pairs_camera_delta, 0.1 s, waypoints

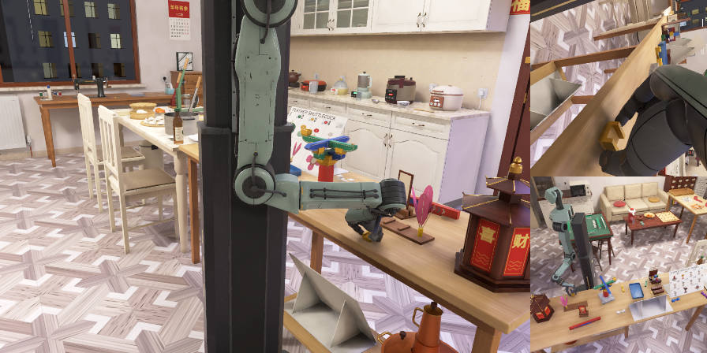R 318 177 1210, 43 63 64, -68 -25 69, 23, tips 20 27 148, 20 86 150, 8 53 89, -14 48 79. Base. Camera 556, 2 -95 -31

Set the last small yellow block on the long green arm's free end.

position x=+0 y=+0 z=-1 rotation rx=-0.1 ry=+0.2 rz=-0.4 grip=-5 thumb thumb_x=+0 thumb_y=+2 thumb_z=+0 index index_x=+0 index_y=-4 index_z=+0 middle middle_x=+0 middle_y=+0 middle_z=+0 ring ring_x=+0 ring_y=+0 ring_z=+0 | base forward=+0 left=+0 turn_left=-0.1
